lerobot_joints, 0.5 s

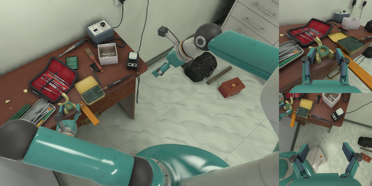R joints -44 31 87 -6 49 163, 448 154 251, 22 42 -88, 89 -45 0, 96. L joints 84 32 136 113 77 -8, 310 535 25, 94 26 -25, 26 -96 0, 61. Torso joints 421. Camera 11 202 802, 48 3 -88, 13 -99 4
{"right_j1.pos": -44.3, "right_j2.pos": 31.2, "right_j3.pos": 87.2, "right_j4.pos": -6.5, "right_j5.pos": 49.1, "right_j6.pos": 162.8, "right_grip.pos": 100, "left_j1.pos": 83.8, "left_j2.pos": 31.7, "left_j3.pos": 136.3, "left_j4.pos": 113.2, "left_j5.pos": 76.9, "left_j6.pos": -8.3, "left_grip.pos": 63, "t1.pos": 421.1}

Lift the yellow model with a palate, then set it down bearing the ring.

{"right_j1.pos": -44.3, "right_j2.pos": 31.2, "right_j3.pos": 87.2, "right_j4.pos": -6.5, "right_j5.pos": 49.1, "right_j6.pos": 162.8, "right_grip.pos": 100, "left_j1.pos": 83.8, "left_j2.pos": 31.9, "left_j3.pos": 136.3, "left_j4.pos": 113.3, "left_j5.pos": 76.9, "left_j6.pos": -8.5, "left_grip.pos": 78, "t1.pos": 421.0}
